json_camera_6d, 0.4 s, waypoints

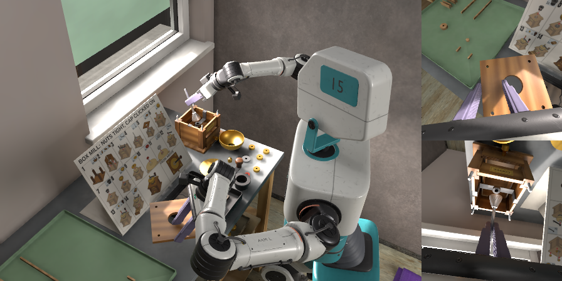R -80 -154 1787, -61 33 72, -48 56 -67, 7. L -99 271 1383, -50 70 52, -17 -66 73, 52. Base. Camera 1215, 0 -76 -65
{"right": {"position": [-0.080, -0.154, 1.787], "rotation": [0.628, 0.756, 0.183, -0.482, 0.563, -0.671], "gripper": 0.007}, "left": {"position": [-0.099, 0.271, 1.383], "rotation": [-0.851, -0.274, -0.448, -0.171, -0.661, 0.731], "gripper": 0.052}, "base": [0.000, 0.000, 0.000]}

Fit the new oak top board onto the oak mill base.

{"right": {"position": [-0.063, -0.149, 1.776], "rotation": [0.503, 0.772, 0.389, -0.364, 0.597, -0.715], "gripper": 0.000}, "left": {"position": [-0.098, 0.270, 1.382], "rotation": [-0.850, -0.274, -0.449, -0.171, -0.663, 0.729], "gripper": 0.042}, "base": [0.000, 0.000, 0.000]}
